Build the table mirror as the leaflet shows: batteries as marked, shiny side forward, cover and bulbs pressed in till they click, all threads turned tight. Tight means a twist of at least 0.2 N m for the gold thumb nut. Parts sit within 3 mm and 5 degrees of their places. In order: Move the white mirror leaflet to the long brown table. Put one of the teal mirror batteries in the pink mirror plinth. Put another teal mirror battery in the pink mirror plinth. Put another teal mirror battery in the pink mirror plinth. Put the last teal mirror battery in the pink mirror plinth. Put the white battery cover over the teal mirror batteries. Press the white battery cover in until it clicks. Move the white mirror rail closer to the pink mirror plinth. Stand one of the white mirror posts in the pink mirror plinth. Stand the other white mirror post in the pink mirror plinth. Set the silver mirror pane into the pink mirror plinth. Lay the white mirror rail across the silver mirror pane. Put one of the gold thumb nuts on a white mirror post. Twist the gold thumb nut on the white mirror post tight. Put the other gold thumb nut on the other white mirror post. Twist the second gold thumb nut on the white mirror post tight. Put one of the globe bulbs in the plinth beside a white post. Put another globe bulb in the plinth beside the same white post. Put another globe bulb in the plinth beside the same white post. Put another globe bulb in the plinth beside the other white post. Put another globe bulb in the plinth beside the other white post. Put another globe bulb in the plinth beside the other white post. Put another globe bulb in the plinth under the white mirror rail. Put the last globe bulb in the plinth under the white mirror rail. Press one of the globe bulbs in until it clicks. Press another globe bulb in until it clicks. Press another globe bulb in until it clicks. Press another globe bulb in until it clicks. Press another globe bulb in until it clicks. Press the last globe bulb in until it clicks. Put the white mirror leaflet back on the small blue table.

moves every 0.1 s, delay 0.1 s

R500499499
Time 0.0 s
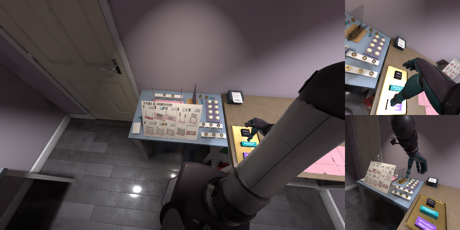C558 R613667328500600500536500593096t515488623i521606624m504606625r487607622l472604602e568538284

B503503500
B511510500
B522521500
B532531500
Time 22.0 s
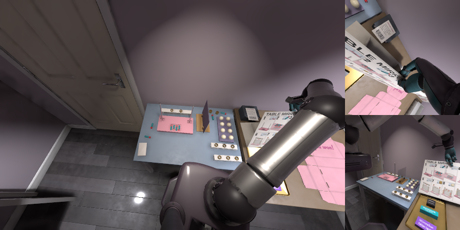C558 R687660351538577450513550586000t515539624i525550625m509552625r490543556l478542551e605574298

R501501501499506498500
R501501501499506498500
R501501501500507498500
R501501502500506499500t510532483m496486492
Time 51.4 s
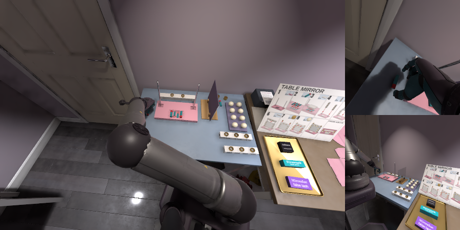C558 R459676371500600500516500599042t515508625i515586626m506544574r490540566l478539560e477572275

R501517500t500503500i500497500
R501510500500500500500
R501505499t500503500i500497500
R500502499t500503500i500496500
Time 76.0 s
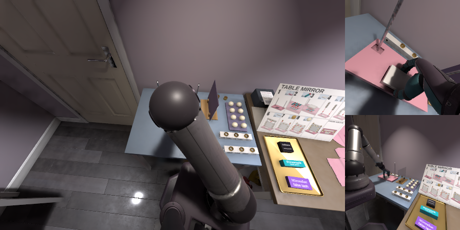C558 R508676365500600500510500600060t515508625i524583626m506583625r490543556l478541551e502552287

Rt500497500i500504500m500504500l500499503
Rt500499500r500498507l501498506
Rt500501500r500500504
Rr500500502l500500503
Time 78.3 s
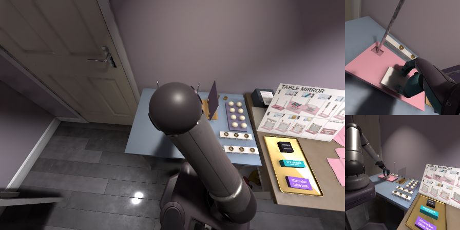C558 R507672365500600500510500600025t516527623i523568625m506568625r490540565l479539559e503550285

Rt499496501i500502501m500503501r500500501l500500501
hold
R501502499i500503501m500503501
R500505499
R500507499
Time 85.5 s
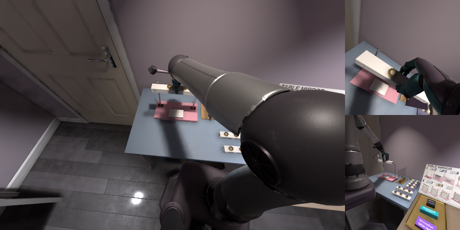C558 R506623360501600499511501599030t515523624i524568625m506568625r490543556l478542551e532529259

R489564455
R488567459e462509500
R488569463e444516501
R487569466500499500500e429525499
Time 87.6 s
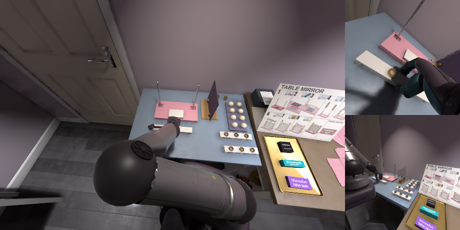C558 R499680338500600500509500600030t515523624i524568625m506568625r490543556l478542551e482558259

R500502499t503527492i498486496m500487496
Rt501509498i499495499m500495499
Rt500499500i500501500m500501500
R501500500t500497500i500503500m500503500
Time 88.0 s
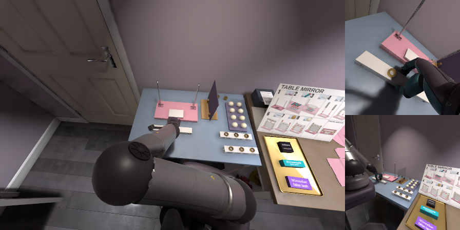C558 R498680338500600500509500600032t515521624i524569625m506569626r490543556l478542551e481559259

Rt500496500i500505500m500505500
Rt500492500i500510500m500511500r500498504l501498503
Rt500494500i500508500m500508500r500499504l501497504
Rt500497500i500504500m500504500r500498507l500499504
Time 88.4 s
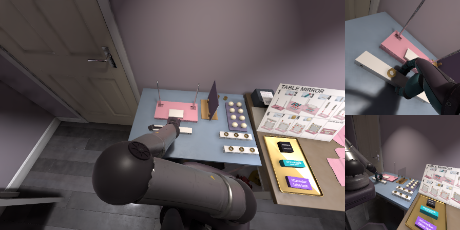C558 R498680338500600500509500600048t515515625i524578626m506578626r490542559l479540553e481559259

Rr500500504l501498503
Rr500500504l501498503
Rt500501500r500500502l501499503
Rr500500502l500500502
Rr500500502
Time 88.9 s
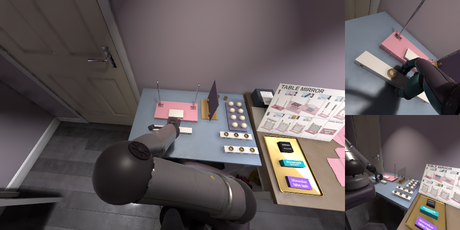C558 R498680338500600500509500600048t515515624i524578626m506578626r490541565l479539558e481559259

Rl500500501
Rr500499501l500500501
Rr500499501
hold
R501493499
R502481499
R510470498500500501500t500498500i500502500m500502500
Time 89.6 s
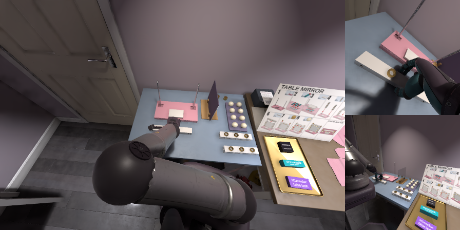C558 R499678338500600500509500600048t515515624i524578626m506578626r490540566l478539559e483557259

R523463496499500503500
R541464493498500506500
R558469488497500508500
R570477483497500508500
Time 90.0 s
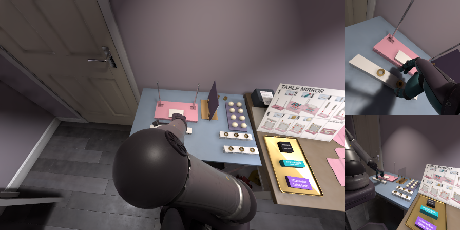C558 R509667336494600498509502600051t515513624i524580626m506580626r490540566l478539559e500543260

R576483479497500507500
R577488477498500506500e560476514
R577491475498500506500e554483514
R577493474499500505500e546489514
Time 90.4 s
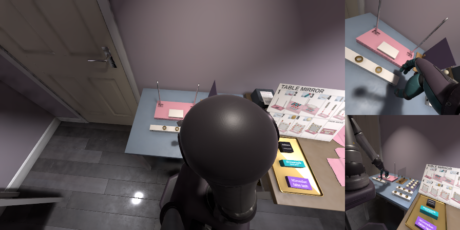C558 R534662329487599495509506599052t515513624i524580626m506580626r490540566l478539559e520534265

R577493472499500505500e539493517
R577493471500500504500e532498521
R576493470500500504500e527503529
R576494469501500503500
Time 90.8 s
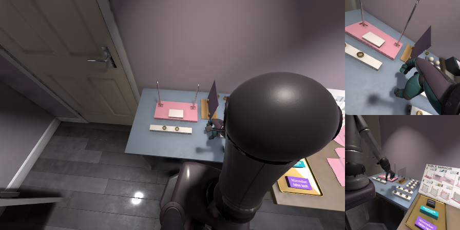C558 R559660321482598495508506599052t515513624i524580626m506580626r490540566l478539559e532532272

R576494469501499503500
R577496469502499503500
R577499470502499503500
R573507472503499503500
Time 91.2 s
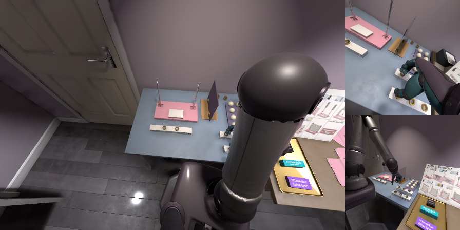C558 R584658311478598497507504600052t515513624i524580626m506580626r490540566l478539559e544537288

R566516476504499502500
R551524482504500502500
R533528488503500501500
R517525493e533527521
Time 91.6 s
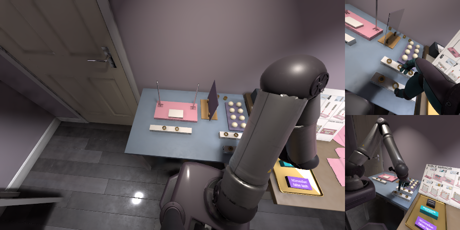C558 R602665305476597501506501600052t514513624i524580626m506580626r490540566l478539559e565549302

R506516497
hold
hold
hold
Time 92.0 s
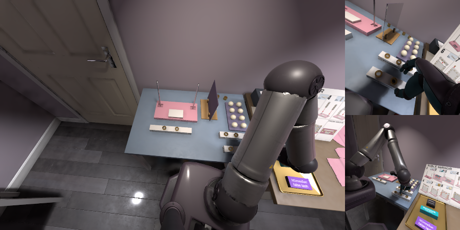C558 R603669305476597501506500600052t514513624i524580626m506580626r490540566l478539559e569553305

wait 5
R499508499
R499517499
R499524499
R500525499
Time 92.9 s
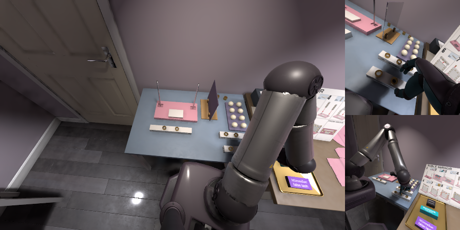C558 R603672305476597501506500600052t514513624i524580626m506580626r490540566l478539559e572556307

R500521499
R499517499t500506500i500495500m500495500
R500510499
R499506499i500495500m500495500
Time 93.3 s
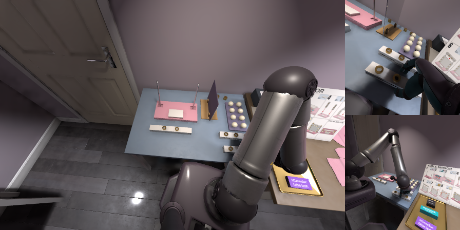C558 R603679305476597501506500600047t515516625i524578626m506578626r490540566l478539559e576561310

Rt500504500i500494500m500495500
Rt500504500i500494500m500495500
Rt500504500i500494500m500495500
Rt500505500i500494500m500494500
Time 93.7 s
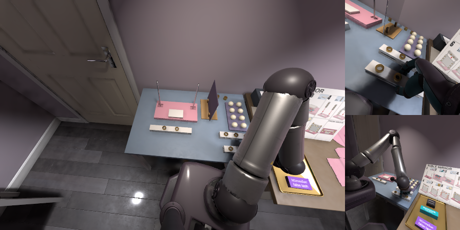C558 R603680305476597501506500600035t515521625i524571626m506572626r490540566l478539559e577562310

Rt501500500i500499500m500494500
Rt501506499i499496499m500497499
Rt502521495i498490497m500492496r500500498l501501498
Rt503534489i498484495m499487494r500500497
R500492499t504537486i498482494m499485493l501501497
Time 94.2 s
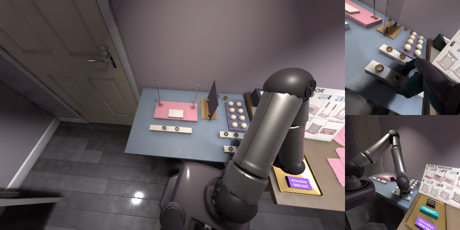C558 R603680305476597501506500600031t515522624i523568625m506568625r490540565l479539558e577562310

R499479500i498481494m499483493r500500497
R496464504500495498500r500500497l500500498
R489454509501489494500r500500497l500500498e455461479
R481447518501479489500t503535487r500500497l500500498
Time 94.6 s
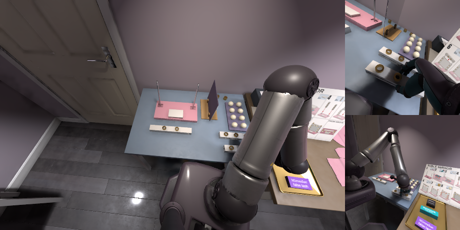C558 R602673305477597501503500600030t515523624i524568625m506568625r490540562l479540555e569554306

R471442527502470484500
R464440535504462482500r500501497l500501498
R459440539506459481500
R458443542509459481500
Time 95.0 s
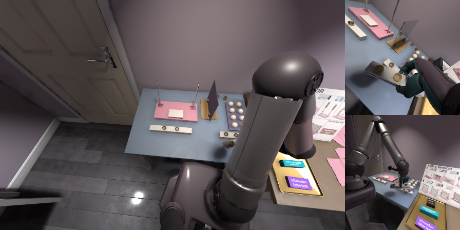C558 R594654314495600499469499595030t514523624i524568625m506568625r490541558l479540553e547538289

R457446545512460482500r499501498l500501498
R457449546514461484500
R456452547516462486500
R456453548518464488500r500502499
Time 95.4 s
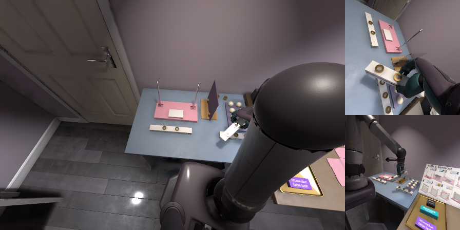C558 R581637330513598514430499571030t514523624i524568625m506568625r490542556l478542551e540529266

R456455548520467489500
R457455548522469491500
R457456547524472493500
R457455547526474494500
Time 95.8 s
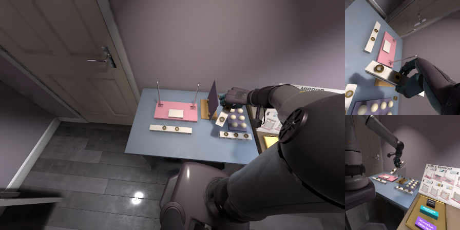C558 R566622348515590541408497539030t514523624i524568625m506568625r490543556l478542551e542528258

R457454545527477495500
R458451543529481496500
R458449540531485497500
R461450535533490498500
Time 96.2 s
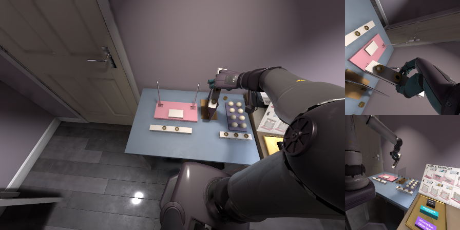C558 R551606364506572569401495513030t514523624i524568625m506568625r490543556l478542551e542528257

R465452528534495498500
R471462519531499498500
R479476511527503497500
R488494505520505497500
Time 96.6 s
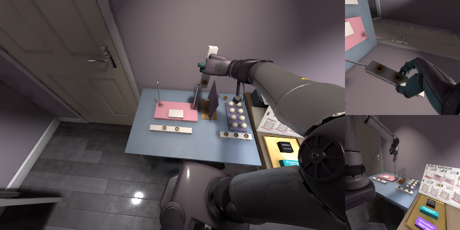C558 R540590375502543590400495505030t514523624i524568625m506568625r490543556l478542551e545527252

R494512501513505498500
R499518500
R500514499
R501506499
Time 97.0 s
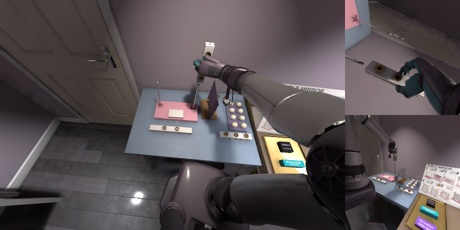C558 R537592376508529595401496509030t514523624i524568625m506568625r490543556l478542551e544528254

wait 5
R501499498
hold
hold
R501500498
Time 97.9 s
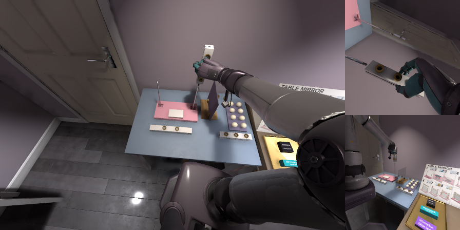C558 R538593376508529596401496509030t514523624i524568625m506568625r490543556l478542551e543528254

R501502498
R501504498500500501500
R500505498
R500505498
R500505498
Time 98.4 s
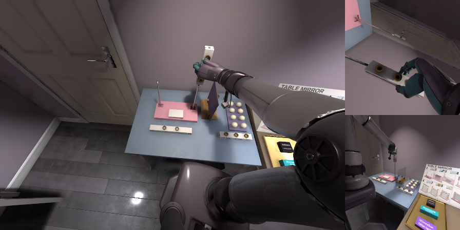C558 R538595375508529595401495509030t514523624i524568625m506568625r490543556l478542551e543528255

R501505499
R502505499
R502505500e493502507
R502505500e492502507
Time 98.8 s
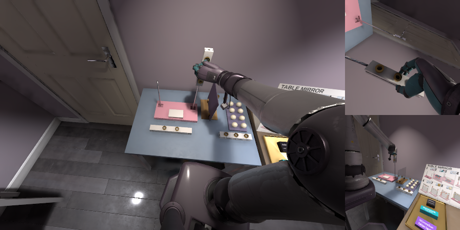C558 R538597375508529595401495509030t515523624i524568625m506568625r490543556l478542551e542528257

R501505499
R501505499500500499500
R501505498
R500505498501500499500
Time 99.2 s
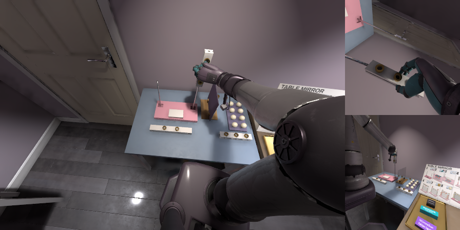C558 R538598376508529595401495509030t515523624i524568625m506568625r490543556l478542551e540528259

R500504498
hold
R501501499
hold
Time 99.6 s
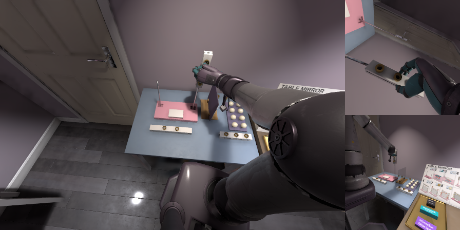C558 R538600376508528596401496509030t515523624i524568625m506568625r490543556l478542551e539528260

hold
Rm500484494
hold
R499502497501500498500
R498505495502500497500
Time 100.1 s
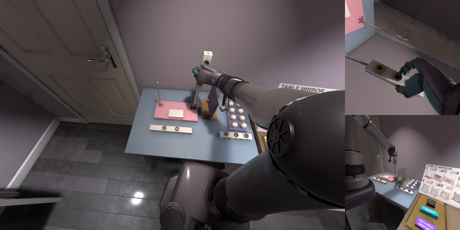C558 R538600376508528596401496509030t515523624i524568625m507568625r490543556l478542551e539529260

R497509495503500497500
R498512495502500497500
R499518497
R500524498501500499500
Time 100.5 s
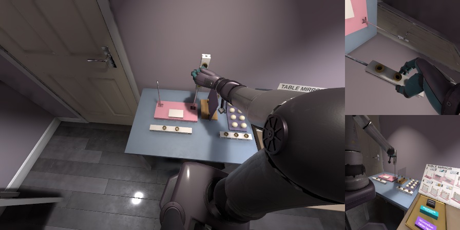C558 R537604374509526596400499509030t515523624i524568625m507568625r490543556l478542551e537529262

R501534499
R501543499
R501550499
R501553498
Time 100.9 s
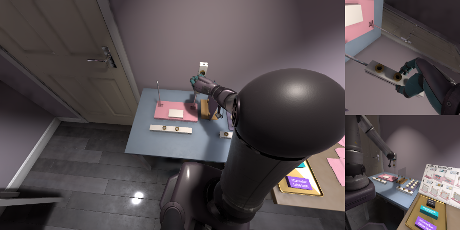C558 R536617374509525596400499509030t515523624i524568625m507568625r490543556l478542551e531533275

R501554498e477532559
R501555498e479536558
R501554498e483540556
R501551499
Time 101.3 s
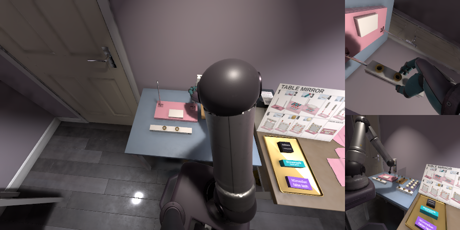C558 R537635374509525596400499509030t515523624i524568625m507568625r490543556l478542551e524545294

R501543499
R501535498
R501527498
R501520498
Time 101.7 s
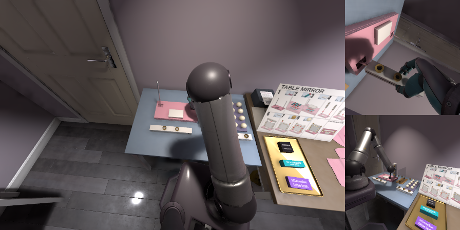C558 R537649374509525596400499509030t515523624i524568625m507568625r490543556l478542551e522555306

R501513499
hold
hold
hold
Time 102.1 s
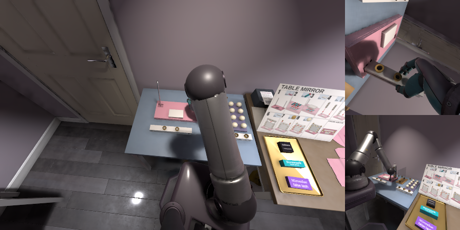C558 R537652374509525596400499509030t515523624i524568625m507568625r490543556l478542551e522558309

hold
R501500499
R500502499
R499504499500501500500
R499505499
R499505499
